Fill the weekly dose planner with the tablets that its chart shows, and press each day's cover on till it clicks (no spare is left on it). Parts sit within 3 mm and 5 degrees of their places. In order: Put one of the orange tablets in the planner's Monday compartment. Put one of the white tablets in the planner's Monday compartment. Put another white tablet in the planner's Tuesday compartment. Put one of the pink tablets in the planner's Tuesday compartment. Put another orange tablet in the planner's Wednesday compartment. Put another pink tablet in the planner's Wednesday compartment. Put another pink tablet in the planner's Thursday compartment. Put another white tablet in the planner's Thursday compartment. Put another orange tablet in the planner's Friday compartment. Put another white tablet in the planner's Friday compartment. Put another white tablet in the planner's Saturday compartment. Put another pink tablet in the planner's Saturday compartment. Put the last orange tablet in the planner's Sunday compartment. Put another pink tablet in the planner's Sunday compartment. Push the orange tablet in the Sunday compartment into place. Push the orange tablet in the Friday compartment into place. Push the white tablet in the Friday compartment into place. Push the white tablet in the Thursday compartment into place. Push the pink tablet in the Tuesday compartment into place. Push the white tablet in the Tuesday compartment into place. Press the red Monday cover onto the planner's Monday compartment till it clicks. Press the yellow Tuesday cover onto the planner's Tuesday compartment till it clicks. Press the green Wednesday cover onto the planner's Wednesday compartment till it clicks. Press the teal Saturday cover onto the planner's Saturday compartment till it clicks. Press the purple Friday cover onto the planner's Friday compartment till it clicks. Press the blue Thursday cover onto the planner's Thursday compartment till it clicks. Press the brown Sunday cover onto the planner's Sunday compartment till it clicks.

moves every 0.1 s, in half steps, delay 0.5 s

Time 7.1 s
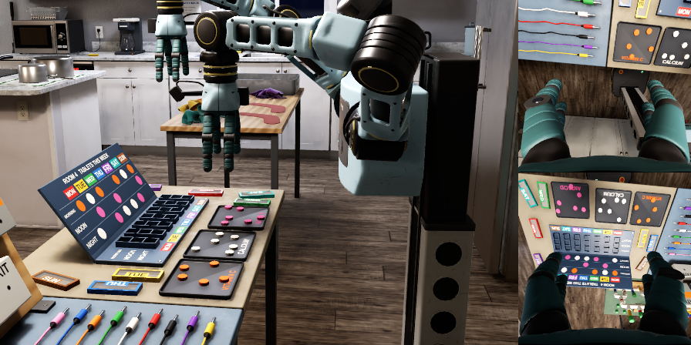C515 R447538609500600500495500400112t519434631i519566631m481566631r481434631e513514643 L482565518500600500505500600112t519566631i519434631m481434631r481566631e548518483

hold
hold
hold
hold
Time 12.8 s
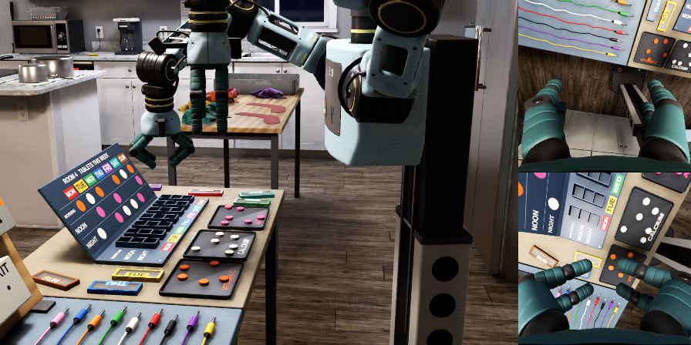C515 R447588577497599513596499526028t519479609i519522610m481522610r481478610e485506632 L480542491500600500496500600112t519566631i519434631m481434631r481566631e549495458

R524608478499420506500e487584497
R519582484499438504500t500499501e491576506
R510548492499464504500e497544503
hold
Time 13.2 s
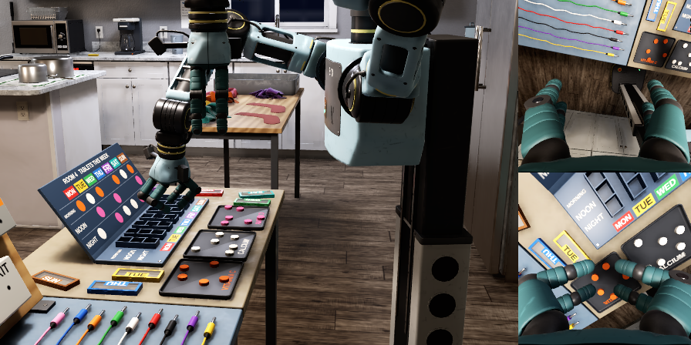C515 R449612573488599511566499575021t519481608i519519608m481519608r481481608e481518627 L480542491500600500496500600112t519566631i519434631m481434631r481566631e549495458

hold
R502500502
hold
hold
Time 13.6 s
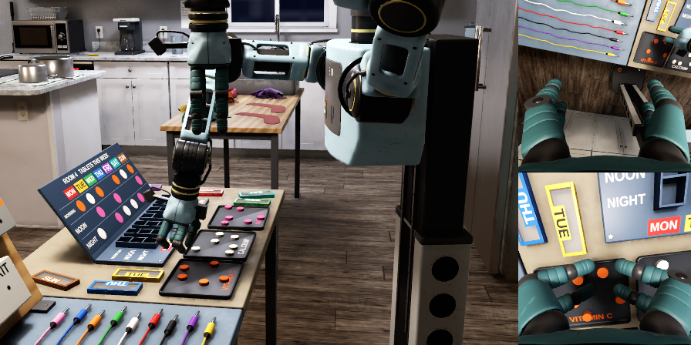C515 R453632568481598505521499598021t519481609i519519609m481519609r481481609e479532625 L480542491500600500496500600112t519566631i519434631m481434631r481566631e549495458

hold
R501498504
hold
R503496503
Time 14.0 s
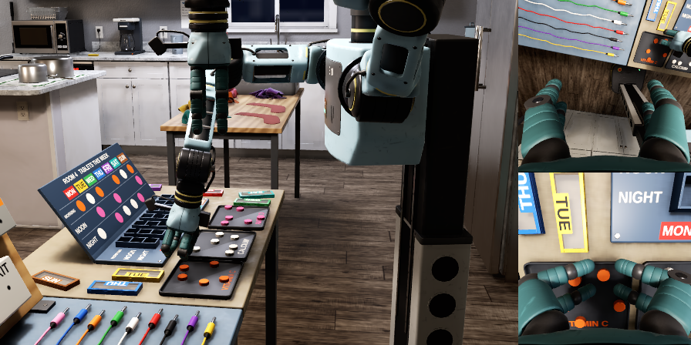C515 R454635568480598503514500599022t519481609i519519609m481519609r481481609e479534625 L480542491500600500496500600112t519566631i519434631m481434631r481566631e549495458

R503498503
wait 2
R496512499
R489522498e499530496
R491530498e500540500 Le498504500
R494526501t500505500i500495500m500495500r500505500e500536502
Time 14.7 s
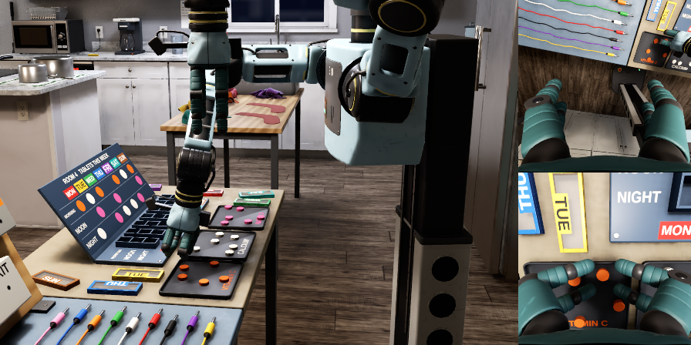C515 R454635568480598503514500599022t519481609i519519609m481519609r481481609e479534625 L480542491500600500496500600112t519566631i519434631m481434631r481566631e549495458

R500520502e501528504
R502512502t500505500i500495500m500495500r500505500e500518502
R502506502t500501500i500499500m500499500r500501500e500510502
Rt500502498i500497498m500497498r500503498e500504500
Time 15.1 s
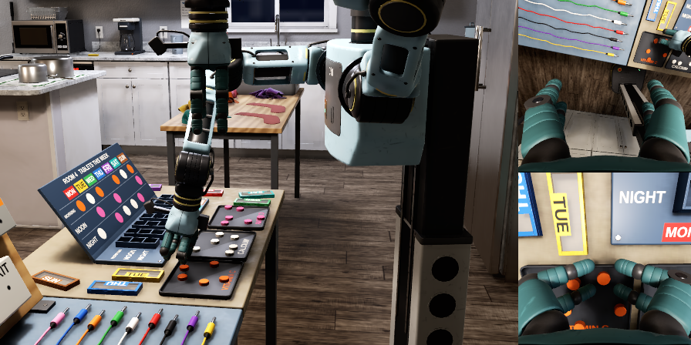C515 R452637568480598503514500599022t519481609i519519609m481519609r481481609e479536625 L480542491500600500496500600112t519566631i519434631m481434631r481566631e549495458

Rt500502498i500496498m500496498r500504498
Rt500503499i500496498m500496498r500504498
hold
Rt500501500
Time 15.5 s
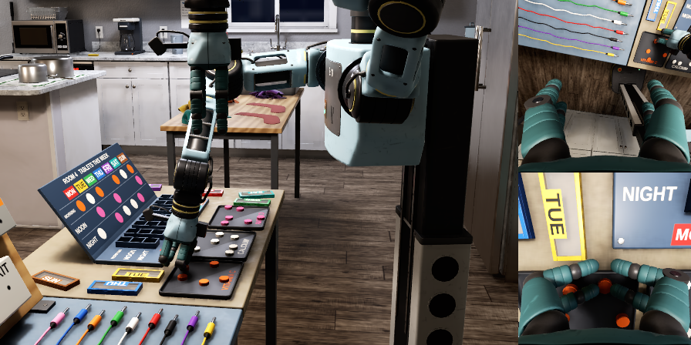C515 R452641568480598503514500599012t519487609i519514609m481514609r481486609e479541625 L480542491500600500496500600112t519566631i519434631m481434631r481566631e549495458

R502490502
R501480504
R490466510
R476458522
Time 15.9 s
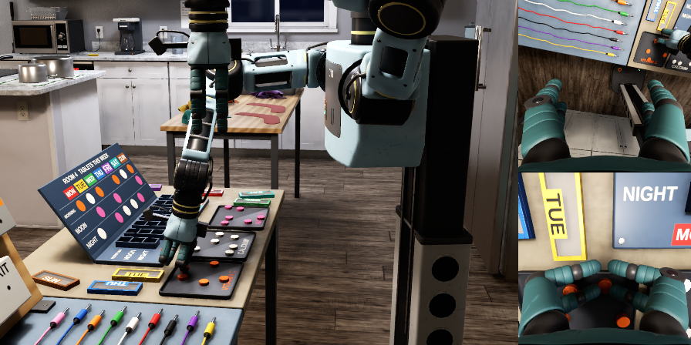C515 R452641568480598503514500599005t519489608i519511607m481513608r481487608e479541625 L480542491500600500496500600112t519566631i519434631m481434631r481566631e549496458

R454454541
R433456559
R418464573
R409474579
R407486579
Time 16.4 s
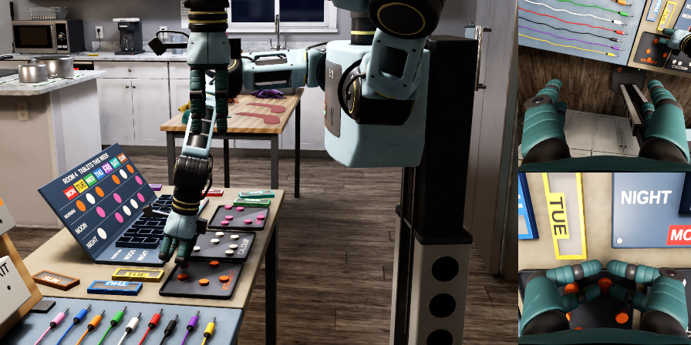C515 R452639568480598503514500599004t519490608i519510607m481513608r481487608e479539627 L480542491500600500496500600112t519566631i519434631m481434631r481566631e549496458

R407496579
R407506579
R411514579
R426520565
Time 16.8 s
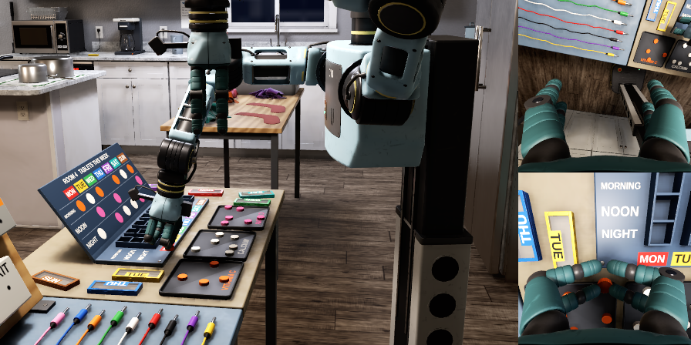C515 R441631577480598503514500599004t519490608i519510607m481513608r481487608e479535634 L480542491500600500496500600112t519566631i519434631m481434631r481566631e549496458

R445524549
R471526527
R488522511
R498514502
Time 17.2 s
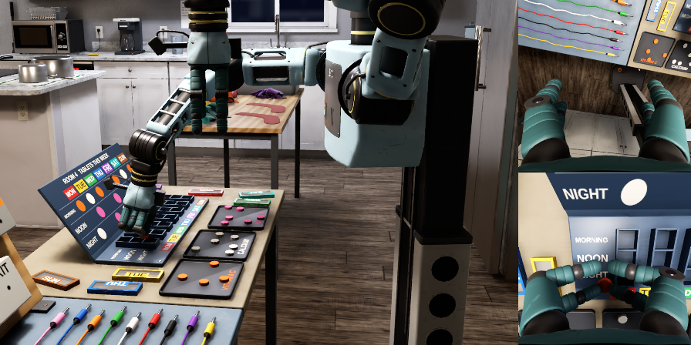C515 R424629591480598503514500599004t519490608i519510607m481513608r481487608e479538640 L480542491500600500496500600112t519566631i519434631m481434631r481566631e549496458

hold
hold
hold
hold
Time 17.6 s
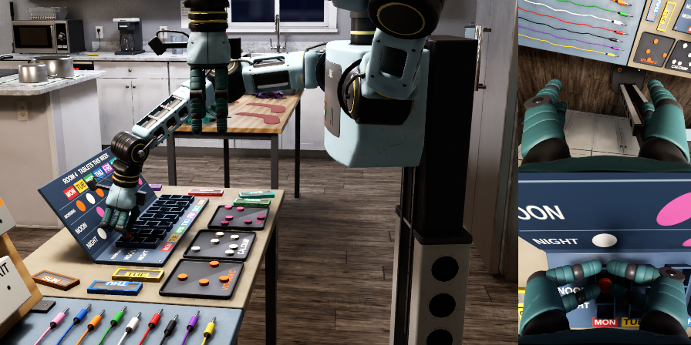C515 R413634600481598503514500599004t519490608i519510607m481513608r481487608e479545639 L480542491500600500496500600112t519566631i519434631m481434631r481566631e549496458

hold
hold
R504498501
hold
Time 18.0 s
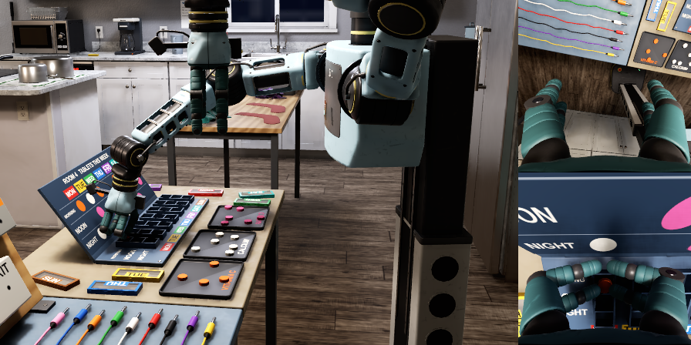C515 R413636600480598503514500599004t519490608i519510607m481513608r481487608e479546638 L480542491500600500496500600112t519566631i519434631m481434631r481566631e549496458

hold
hold
R500500500
R498502500
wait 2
Rt500499500i500501500m500498499r500502499
Rt500497501i500503502m500499500r500500499
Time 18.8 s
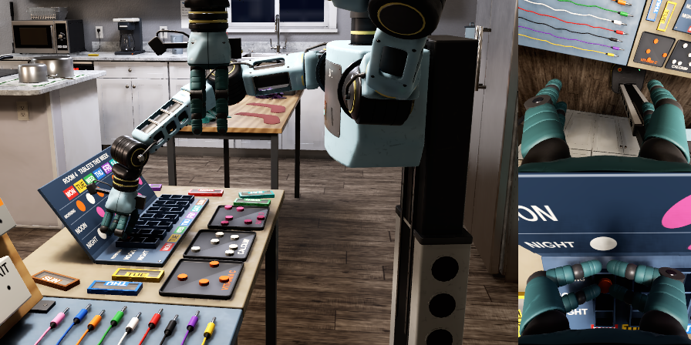C515 R413635600480598503514500599004t519490608i519510607m481513608r481487608e479546639 L480542491500600500496500600112t519566631i519434631m481434631r481566631e549496458

Rt500496501i500504502m500501500r500499500
Rt500497501i500504502m500501501r500498501
hold
R502496502t500498501i500503501m500502501r500498501
R502488502i500502500m500502500
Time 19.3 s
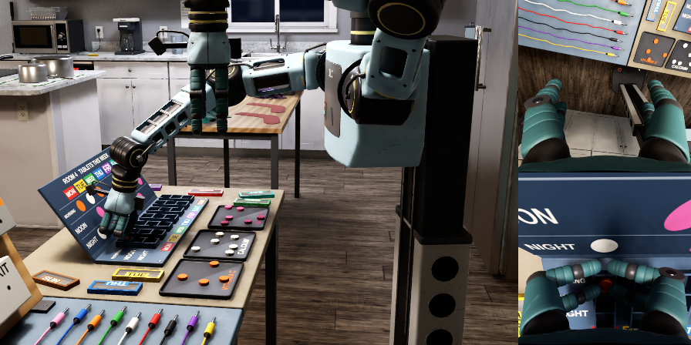C515 R413636600480598503514500599005t519489608i519510607m481513608r481487608e479547638 L480542491500600500496500600112t519566631i519434631m481434631r481566631e549496458

R506478501t500496500i500504500m500505500r500496500
R522472499e499466515
R544470497e499454525
R578474493t500499500e503446540
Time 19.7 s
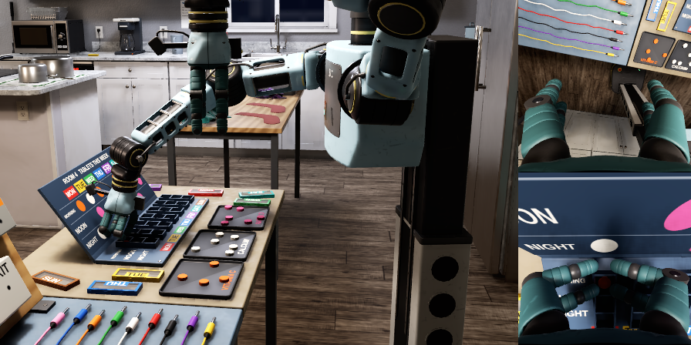C515 R413636600480598503514500599013t519486609i519514609m481514609r481485609e479547638 L480542491500600500496500600112t519566631i519434631m481434631r481566631e549496458

R609480491e509452553
R627488489e512466557
R632496488e512480548
R632506488e510492535
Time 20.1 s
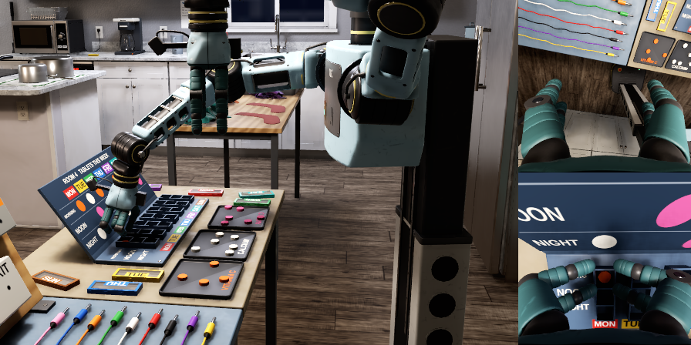C515 R414632600479598503514500599020t519482609i519518609m481518609r481482609e479544639 L480542491500600500496500600112t519566631i519434631m481434631r481566631e549496458

R628518487
R608526489e503518516
R580530491e503530514
R546522496e504532511
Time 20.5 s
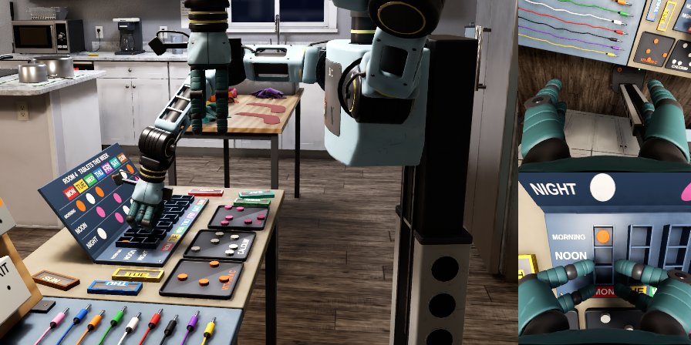C515 R432629598479598503514500599021t519481609i519519609m481519609r481481609e481535648 L480542491500600500496500600112t519566631i519434631m481434631r481566631e549495458

Re501516504
hold
hold
hold
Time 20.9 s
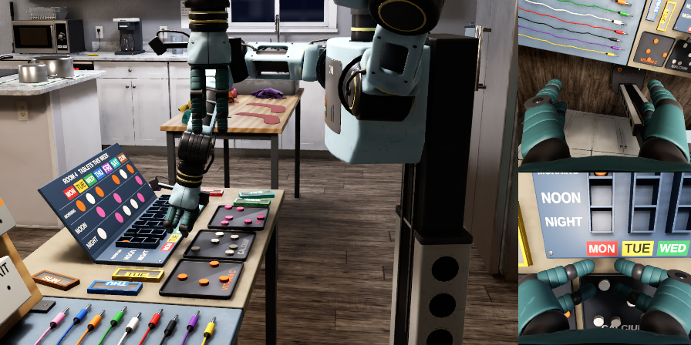C515 R451632595479598503514500599021t519481609i519519609m481519609r481481609e482534653 L480542491500600500496500600112t519566631i519434631m481434631r481566631e549495458

R500512500
R496526501
R498532500
R498528500t500505500i500495500m500495500r500505500
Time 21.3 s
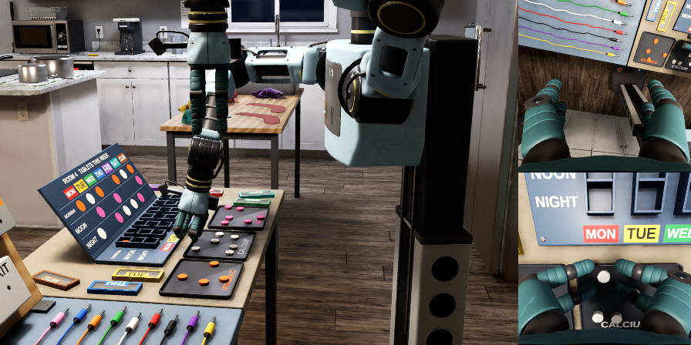C515 R456634595479598503514500599021t519481609i519519609m481519609r481481609e483537654 L480542491500600500496500600112t519566631i519434631m481434631r481566631e549495458

R502520500
R500512502t500505500i500495500m500495500r500505500
R502506502t500501500i500499500m500499500r500501500
Rt500502499i500497498m500497498r500503498
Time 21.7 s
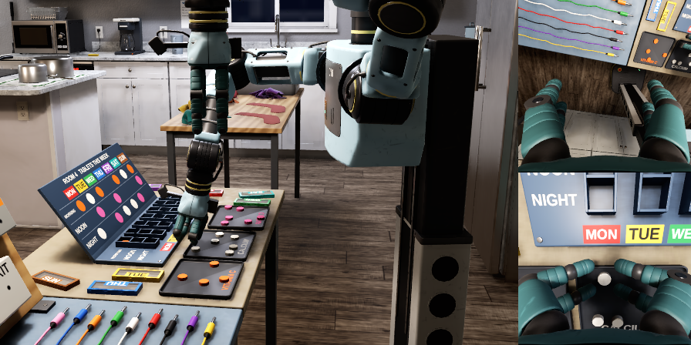C515 R456637595480598503514500599021t519481609i519519609m481519609r481481609e482539654 L480542491500600500496500600112t519566631i519434631m481434631r481566631e549495458

Rt500502498i500496497m500496497r500504497
Rm500496498r500504498
hold
R500498502t500501500i500499500
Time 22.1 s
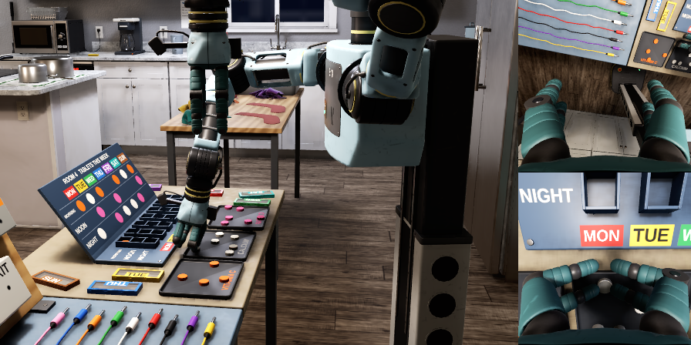C515 R455641594480598503514500599011t519486609i519514609m481514609r481486609e482541652 L480542491500600500496500600112t519566631i519434631m481434631r481566631e549495458

R502490502
R500478502
R492464502
R477454505
R446448507
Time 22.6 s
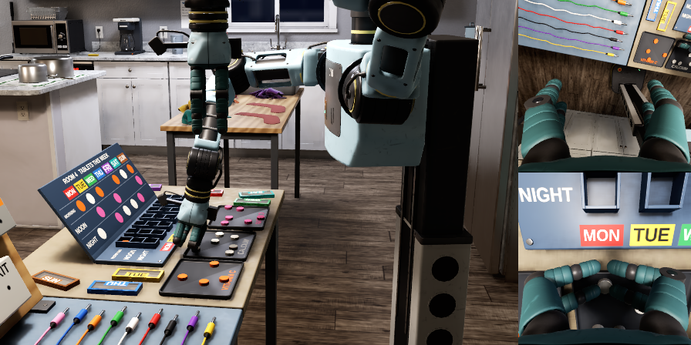C515 R456641594480598503514500599006t519488607i519510607m481513608r481487608e482541652 L480542491500600500496500600112t519566631i519434631m481434631r481566631e549495458

R418452509
R394470513
R388492514
R406514512
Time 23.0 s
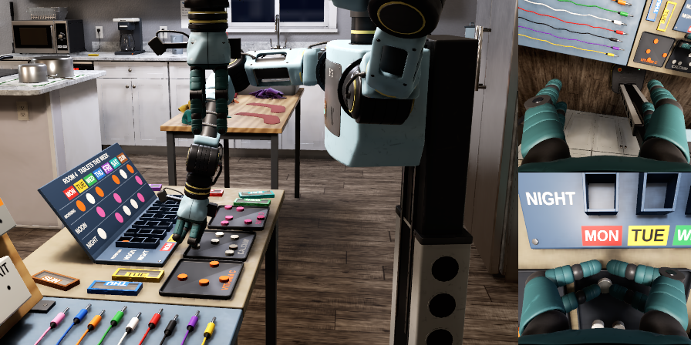C515 R455638594480598503514500599005t519489607i519510607m481513609r481487608e482540653 L480542491500600500496500600112t519566631i519434631m481434631r481566631e549495458

R430526509
R464530506
R484524503
R498516502
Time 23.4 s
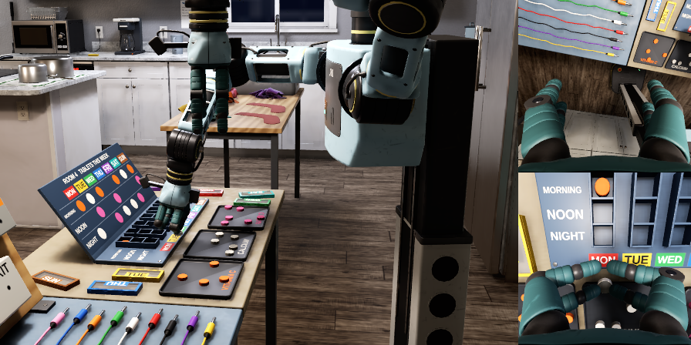C515 R443630596480598503514500599005t519489607i519510607m481513609r481487608e482537653 L480542491500600500496500600112t519566631i519434631m481434631r481566631e549495458

hold
hold
hold
hold
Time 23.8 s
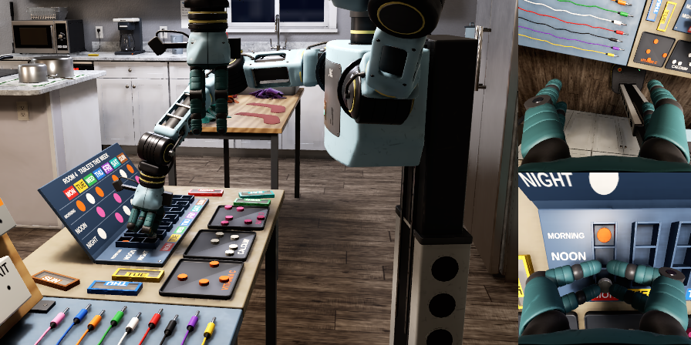C515 R429633598481598503514500599005t519489607i519510607m481513609r481487608e481542649 L480542491500600500496500600112t519566631i519434631m481434631r481566631e549496458

Ri500499500m500496498r500504498
R500500502
Ri500501500m500497498r500503498
Rt500498501i500503501m500499499r500500499
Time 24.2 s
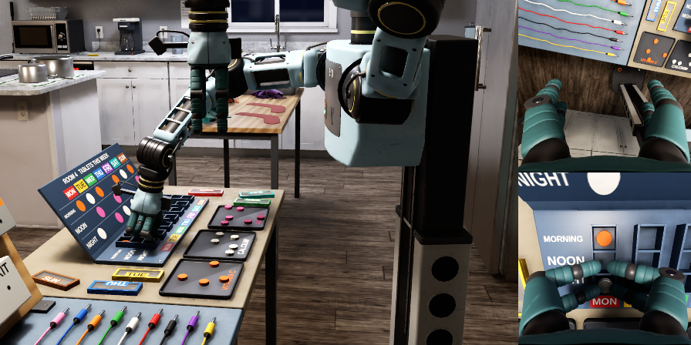C515 R428635598480598503514500599005t519489607i519510607m481513609r481487608e481543648 L480542491500600500496500600112t519566631i519434631m481434631r481566631e549496458

Rt500496501i500505502m500501500r500499500
R502498502t500495502i500506502m500503501r500497501
R502488502t500497501m500503501r500497501
R504478501t500495501i500505501m500505501r500495501
R520472506m500504500r500496500
R539472510i500503500e505472525
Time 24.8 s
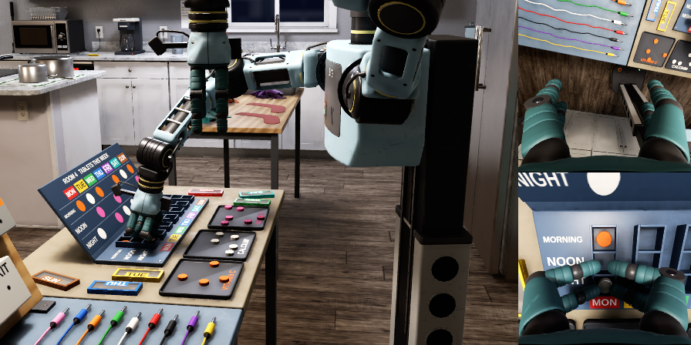C515 R428636598480598503514500599007t519488608i519511607m481513609r481487608e481543648 L480542491500600500496500600112t519566631i519434631m481434631r481566631e549496458

R570474520e511464543
R595480524e517464552 Le498496500
R611488529
R617496530
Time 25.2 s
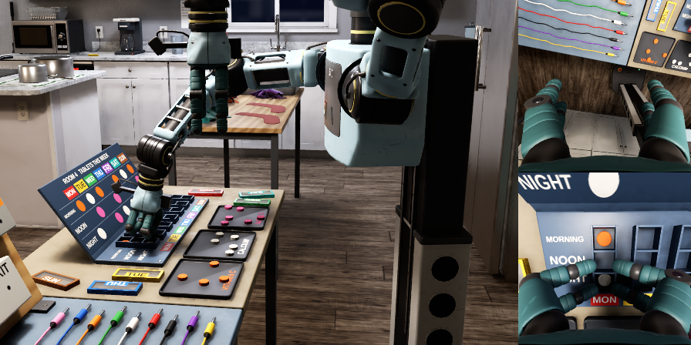C515 R429634598480598503514500599018t519482609i519517609m481517610r481483609e481542648 L480542491500600500496500600112t519566631i519434631m481434631r481566631e549496458

R617508530e526506554
R613518529e525520552
R593528523e520528537
R569530518e513526522 Le498504500
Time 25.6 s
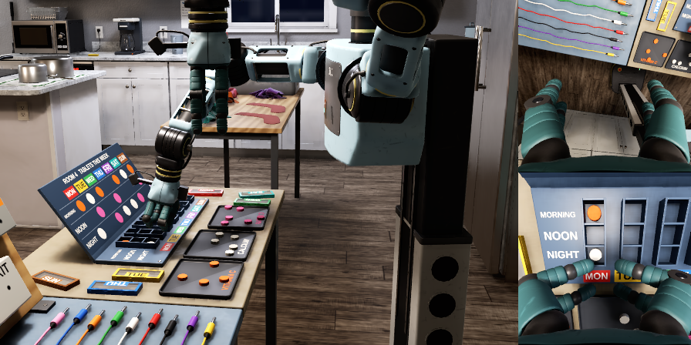C515 R441629601479598503514500599022t519481610i519519609m481519609r481481609e483536655 L480542491500600500496500600112t519566631i519434631m481434631r481566631e549495458

R539522510
hold
hold
R502500500
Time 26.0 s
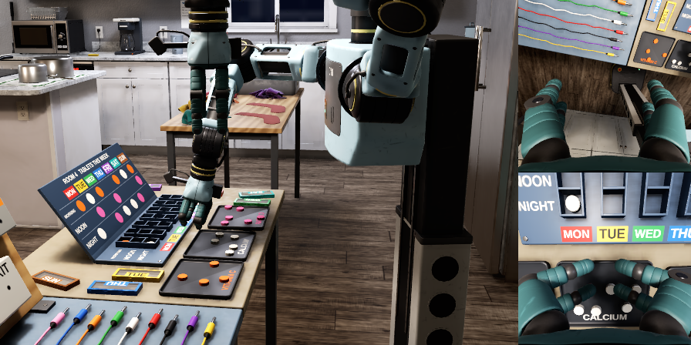C515 R460631605479598503514500599022t519481610i519519609m481519609r481481609e488535665 L480542491500600500496500600112t519566631i519434631m481434631r481566631e549495458

hold
R502502502
R500512500
R498524500
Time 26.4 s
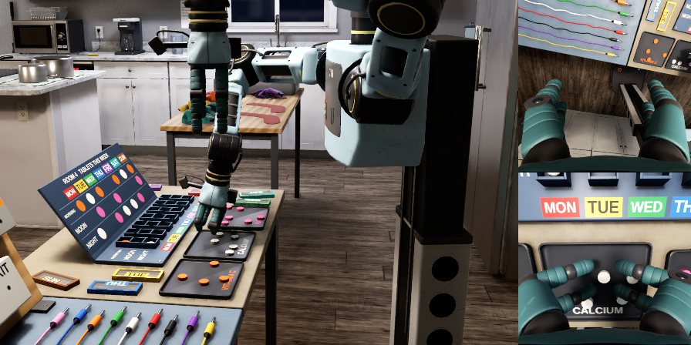C515 R467634607479598503514500599022t519481610i519519609m481519609r481481609e490539668 L480542491500600500496500600112t519566631i519434631m481434631r481566631e549496458

R498530498
R500528500t500506500i500495500m500495500r500505500e499524494
R502520502e502522498
R502514502t500506499i500495500m500495500r500505500
Rt500501499i500499500m500499500r500501500
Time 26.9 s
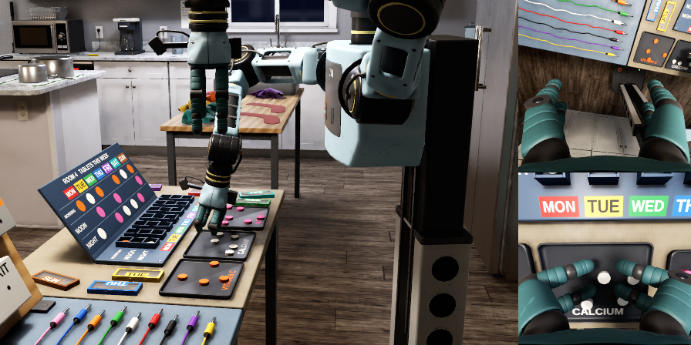C515 R467635607480598503514500599022t519481610i519519609m481519609r481481609e489539668 L480542491500600500496500600112t519566631i519434631m481434631r481566631e549496458

Rt500502498i500497498m500497498r500503498
Rt500502499i500496498m500496498r500504498
Rt500502499m500496498
Ri500498499
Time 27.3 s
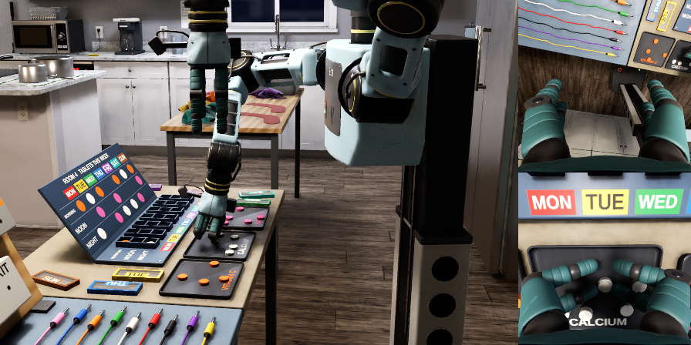C515 R466640606480598503514500599015t519485610i519516609m481516609r481484609e489543667 L480542491500600500496500600112t519566631i519434631m481434631r481566631e549495458

R502498502
R502490502
R500478502
R486466503
R468458505
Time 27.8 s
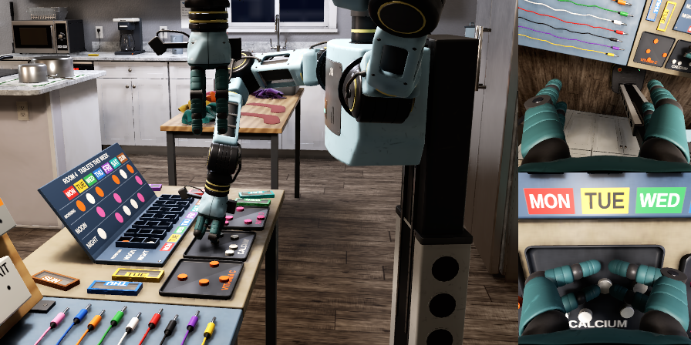C515 R466641606480598503514500599006t519489608i519511607m481514608r481487608e489544667 L480542491500600500496500600112t519566631i519434631m481434631r481566631e549495458

R437456510
R409456514
R387466516
R379474516
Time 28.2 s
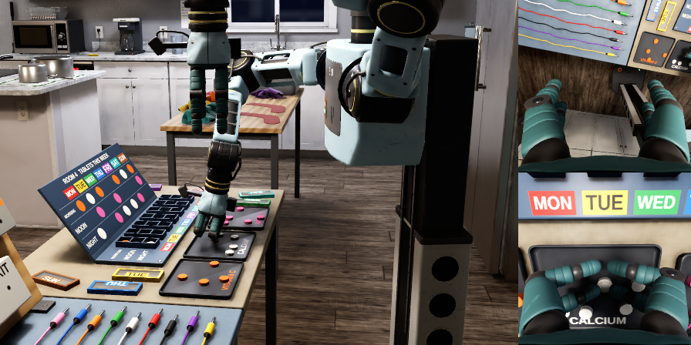C515 R466639607480598503514500599006t519489608i519511607m481513608r481487608e489543667 L480542491500600500496500600112t519566631i519434631m481434631r481566631e549495458

R377486518
R377496518e479508460
R377506518e474520446
R381514517
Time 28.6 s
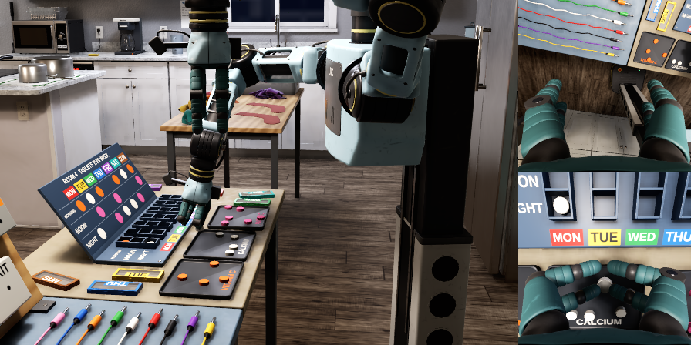C515 R454631608480598503514500599006t519489608i519511607m481513608r481487608e490539668 L480542491500600500496500600112t519566631i519434631m481434631r481566631e549495458

R401520515
R427524512
R459524507
R482522504
